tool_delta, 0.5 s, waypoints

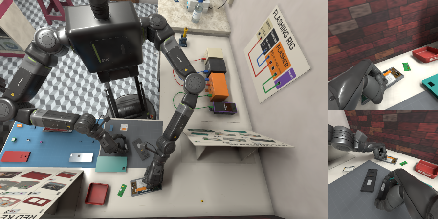R -136 793 164, 55 81 20, 34 1 -94, 37, tips 15 12 124, 15 83 125, 6 45 63, -10 43 56, -22 42 51. L -26 810 -13, -42 86 -28, 0 31 95, 0, tips 21 -43 80, 18 -44 123, 6 -43 74, -10 -41 67, -22 -38 60. Base. Camera 825, 8 90 42, 100 -9 0

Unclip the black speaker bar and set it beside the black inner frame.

R490497514500500500484t501522497i502477497m500500500r500500500l501499501 L496504508499499499500t501498501i498494502m500500500r500500501l500500500 B500500500
